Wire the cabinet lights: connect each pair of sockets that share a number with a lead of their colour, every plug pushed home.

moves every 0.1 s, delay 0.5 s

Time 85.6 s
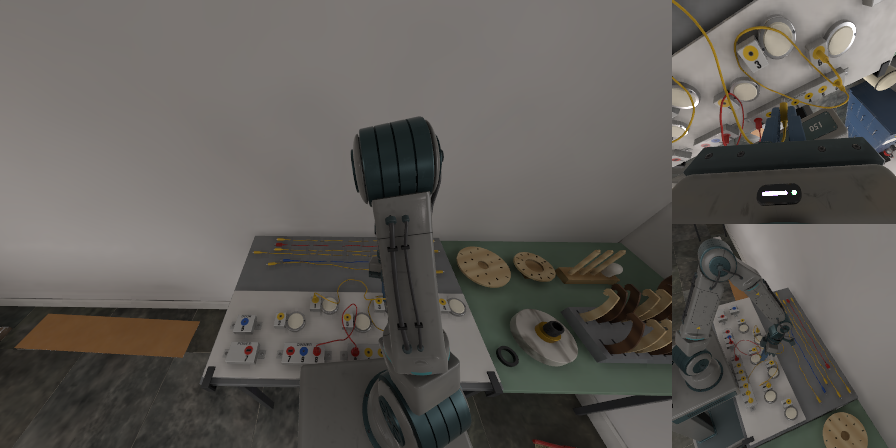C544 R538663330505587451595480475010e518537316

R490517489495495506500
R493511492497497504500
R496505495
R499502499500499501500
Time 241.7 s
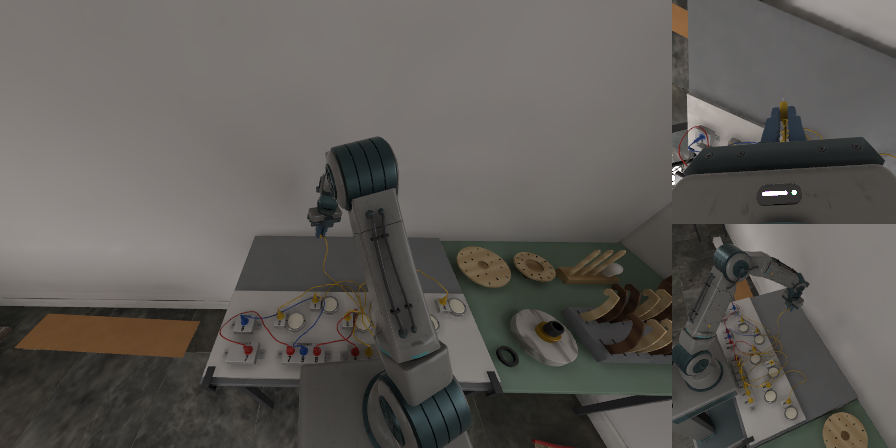C544 R489658393482598494590519539011e511546326

R540510470484508492500
R540513470484507493500
R539515471484507493500e503516517
R536517473485507493500
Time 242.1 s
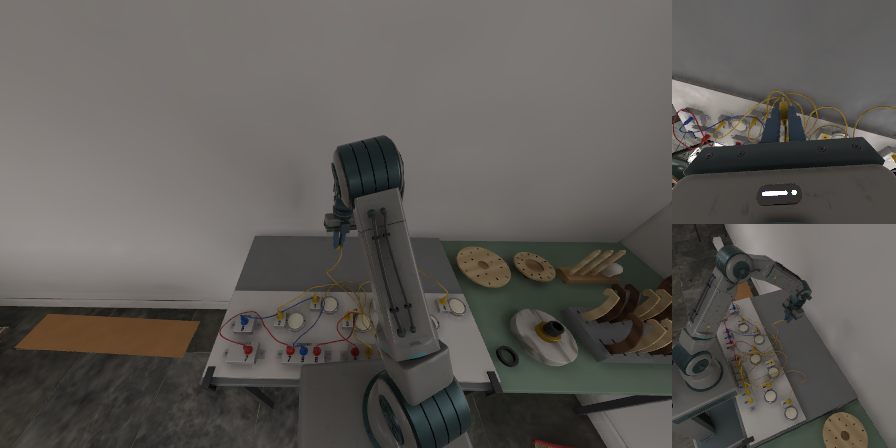C544 R506659381491596473596516524011e513547328

R532519476486506494500
R527520481489505495500
R521520486491504496500
R513515490494502497500
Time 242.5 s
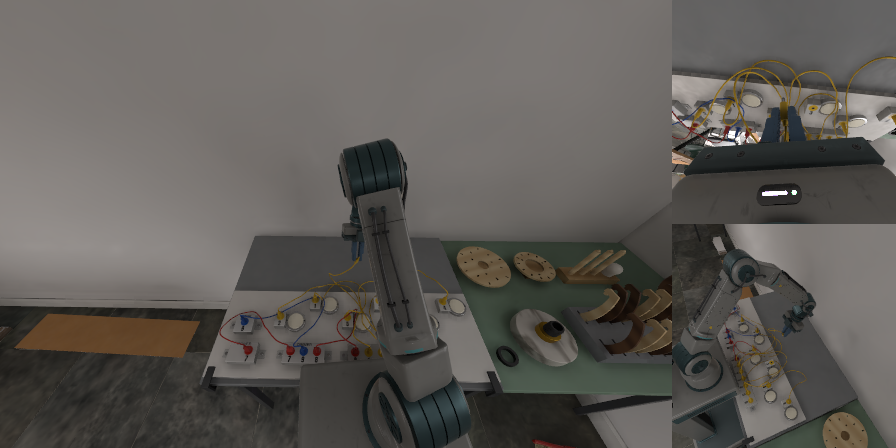C544 R522664368496588452599510511011e515552334

R508511493496501498500
R505505496
R502502499
R500500500
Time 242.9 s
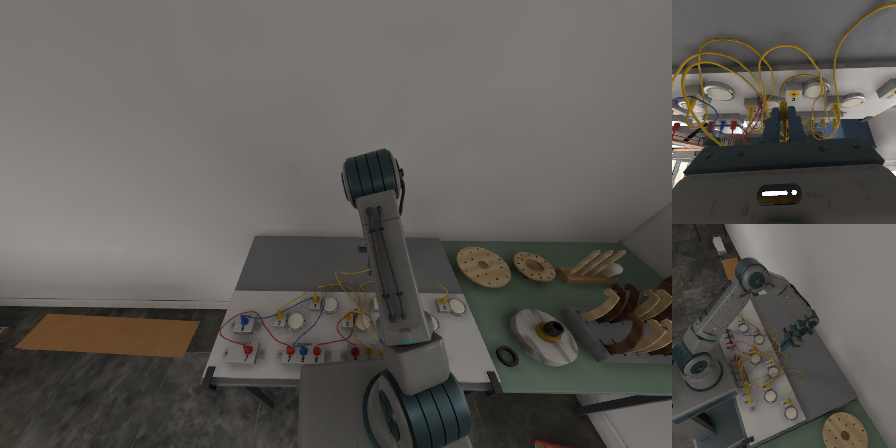C544 R535672359498577437600503501011e517560342

hold
hold
hold
R500501495
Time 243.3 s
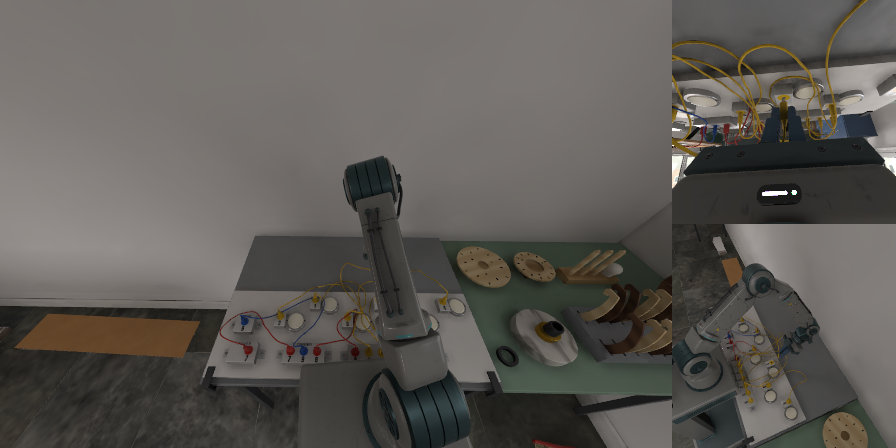C544 R538676356499574433600500499011e518563344

R499503489
R499505482
R498507478
R499508481
R499508486
